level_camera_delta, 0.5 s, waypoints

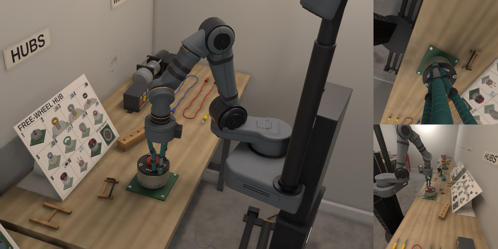R -38 904 1099, 0 100 0, -62 0 -78, 17. Base. Camera 1013, 4 55 84, 100 -7 0

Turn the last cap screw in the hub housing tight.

R500501500500551500490 B500500500
